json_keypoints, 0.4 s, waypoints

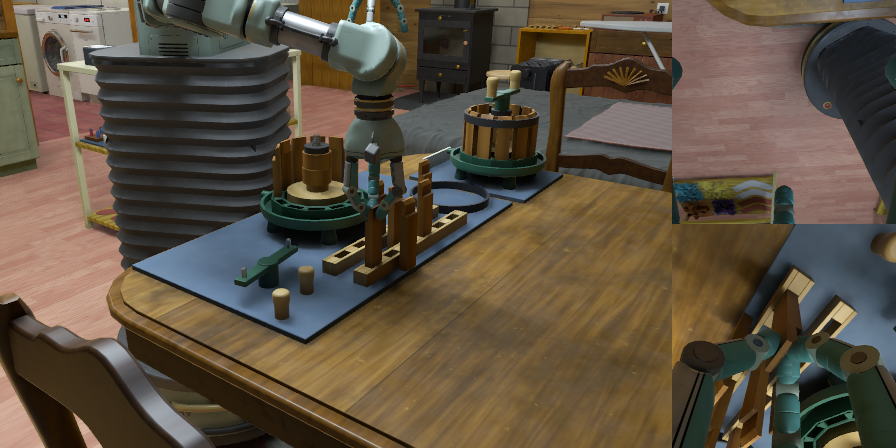R 527 -538 832, 2 0 -100, -92 39 -2, 2, tips 0 -11 146, 5 7 144, -5 6 145. L 414 197 1044, 0 0 -100, 0 -100 0, 142, tips 0 82 147, 71 -41 147, -71 -41 147. Base. Camera 664 -1477 1186, -19 91 -37, 98 20 -1
{"right": {"points": [525.3, -538.0, 951.6, 537.5, -542.6, 831.7, 516.9, -533.9, 831.4], "thumb": [0.0, -10.8, 146.3], "index": [5.0, 6.8, 143.9], "middle": [-5.2, 6.5, 145.0]}, "left": {"points": [413.6, 197.0, 1164.0, 413.6, 115.8, 1044.1, 413.5, 277.9, 1043.9], "thumb": [0.0, 82.0, 146.6], "index": [71.1, -41.0, 146.5], "middle": [-71.1, -41.0, 146.5]}, "base": [0.0, 0.0, 0.000]}

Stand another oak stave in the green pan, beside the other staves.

{"right": {"points": [514.8, -530.1, 1002.0, 542.9, -539.2, 882.4, 490.0, -521.0, 881.7], "thumb": [0.0, 20.1, 123.8], "index": [-25.0, -14.3, 113.9], "middle": [24.9, -16.1, 113.7]}, "left": {"points": [413.7, 197.2, 1163.9, 413.5, 116.0, 1044.0, 413.4, 278.1, 1043.8]}}
